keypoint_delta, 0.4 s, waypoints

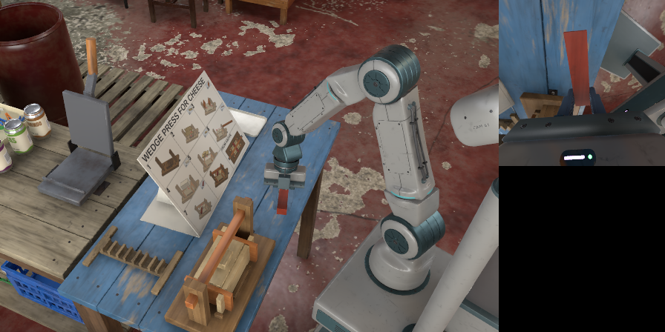R 92 1017 853, -4 95 -30, 99 0 -13, 27. Base. Camera 1888, 0 71 70, 100 0 0

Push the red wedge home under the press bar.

R536457391547501485523501521 B500500500
